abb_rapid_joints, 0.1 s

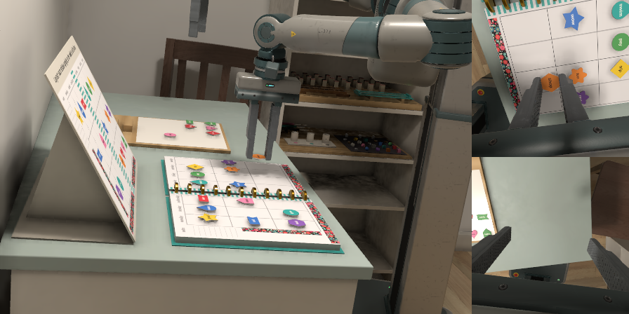R joints 100 16 -87 87 -81 96 -109, 624 -17 231, 0 0 -100, 0 -100 0, 128. L joints 102 97 -110 120 85 -84 -53, 375 567 61, 1 -1 -100, 97 24 0, 29. Torso joints 679. Base. Camera 300 2033 478, 8 -96 -28, -99 -12 11
T_ROB_R: MoveAbsJ [100.2,15.9,-87.2,86.6,-80.5,96.1,-108.5], vmax, fine, tool0;
T_ROB_R: g_MoveTo 128.0;
T_ROB_L: MoveAbsJ [102.3,97.2,-109.7,119.9,84.9,-83.7,-53.1], vmax, fine, tool0;
T_ROB_L: g_MoveTo 28.5;
Set_torso [679.1];
Set_base [0.0,0.0,0.0];

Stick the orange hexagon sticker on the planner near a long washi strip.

T_ROB_R: MoveAbsJ [100.3,15.9,-87.2,86.5,-80.5,96.2,-108.6], vmax, fine, tool0;
T_ROB_L: MoveAbsJ [102.4,103.5,-108.8,116.0,84.1,-85.0,-62.7], vmax, fine, tool0;
T_ROB_L: g_MoveTo 23.6;
Set_torso [678.3];
